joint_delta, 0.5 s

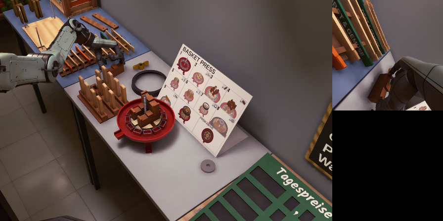R joints -71 45 42 -46 -77 39, 445 590 50, 24 -44 -87, 87 49 0, 58, tips 20 4 149, 19 109 150, 8 52 89, -13 48 79. Torso joints 716. Base. Camera 371 -740 1103, 17 68 -72, 97 -23 0

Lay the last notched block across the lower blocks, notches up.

R500490547505474473484t501517500i501483500m500500492r500500494 B500500500
